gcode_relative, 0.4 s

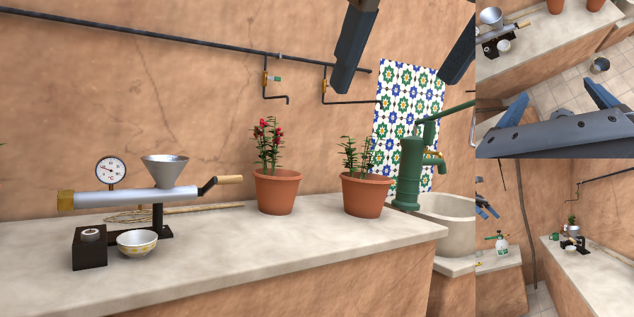R 75 368 1198, 26 58 -77, 96 -25 14, 110. Camera -184 179 1146, 43 89 -13, 90 -43 5

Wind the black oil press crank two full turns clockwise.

G91 G1 X11.4 Y39.5 Z-8.1 A12.5 B3.3 C-9.9 S110.0
